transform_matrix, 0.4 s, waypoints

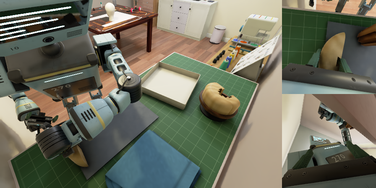R 187 -183 834, 44 57 69, 4 75 -66, 110. L 440 -57 858, -40 -9 -91, -21 98 0, 51. Base. Camera 786 123 1416, -64 30 -71, 43 90 -1
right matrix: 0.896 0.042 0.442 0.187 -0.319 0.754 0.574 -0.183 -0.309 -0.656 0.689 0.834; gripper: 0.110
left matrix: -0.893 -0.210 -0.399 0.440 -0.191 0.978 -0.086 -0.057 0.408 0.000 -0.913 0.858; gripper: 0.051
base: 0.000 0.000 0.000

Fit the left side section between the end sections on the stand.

right matrix: 0.896 0.042 0.442 0.186 -0.319 0.754 0.574 -0.182 -0.309 -0.655 0.689 0.834
left matrix: -0.893 -0.210 -0.399 0.440 -0.191 0.978 -0.087 -0.057 0.408 -0.002 -0.913 0.874; gripper: 0.041
